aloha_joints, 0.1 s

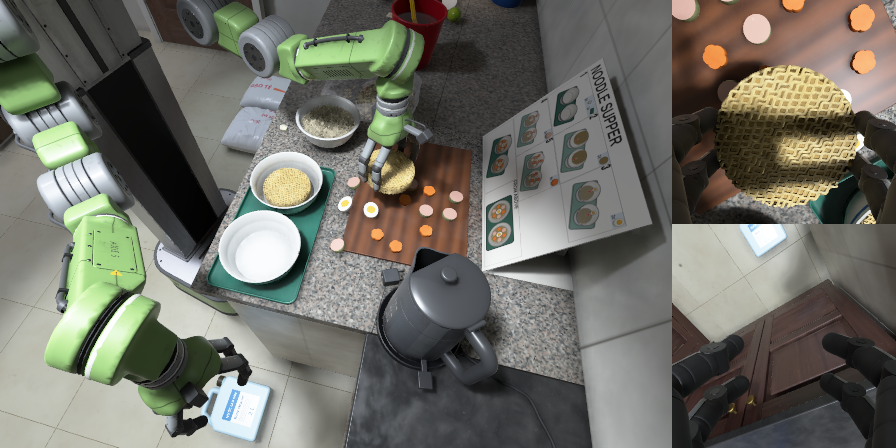R joints 28 0 72 44 132 135 29, 534 -424 915, 16 -5 -99, 28 96 0, 59, tips 18 -38 147, 18 37 147, -18 37 147, -18 -37 147. L joints -8 9 64 42 52 -136 129, 601 114 913, 14 -5 -99, -35 -94 0, 101, tips 19 60 148, 18 -57 148, -18 -57 147, -18 59 147. Torso joints 662. Base. Camera 714 -385 1488, -23 46 -86, 89 45 1
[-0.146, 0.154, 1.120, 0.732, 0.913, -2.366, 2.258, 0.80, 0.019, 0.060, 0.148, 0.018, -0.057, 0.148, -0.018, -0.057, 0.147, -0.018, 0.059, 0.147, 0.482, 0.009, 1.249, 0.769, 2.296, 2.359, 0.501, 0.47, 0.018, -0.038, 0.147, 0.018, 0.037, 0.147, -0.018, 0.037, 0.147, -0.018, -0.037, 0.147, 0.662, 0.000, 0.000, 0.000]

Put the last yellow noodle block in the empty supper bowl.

[-0.255, 0.064, 1.219, 0.724, 0.921, -2.397, 2.376, 0.69, 0.019, 0.052, 0.148, 0.018, -0.043, 0.149, -0.018, -0.040, 0.148, -0.018, 0.041, 0.148, 0.482, 0.008, 1.249, 0.770, 2.298, 2.358, 0.501, 0.47, 0.018, -0.038, 0.147, 0.018, 0.038, 0.147, -0.018, 0.038, 0.147, -0.018, -0.038, 0.147, 0.662, 0.000, 0.000, 0.000]
